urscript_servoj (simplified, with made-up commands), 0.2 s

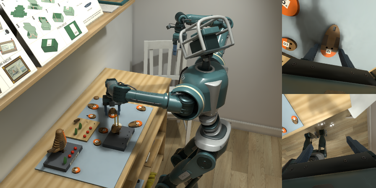R joints 4 123 30 119 -45 99 -139, 287 -302 1187, 0 0 -100, 0 -100 0, 110. L joints 97 22 -115 78 -78 69 -7, 531 120 876, 0 0 -100, -86 -51 0, 67. Torso joints 384. Base. Camera -300 1431 1979, 37 -76 -53, -89 -45 2
right: servoj([0.0637, 2.1403, 0.5282, 2.0832, -0.7787, 1.7242, -2.4240])
right: rq_move(0)
left: servoj([1.6922, 0.3925, -2.0144, 1.3623, -1.3624, 1.2110, -0.1268])
left: rq_move(99)
set_torso([0.384])
set_base([0.000, 0.000, 0.0000])

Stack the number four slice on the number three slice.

left: servoj([1.6829, 0.3924, -2.0179, 1.3621, -1.3698, 1.2014, -0.1245])
set_base([0.000, 0.000, 0.0001])
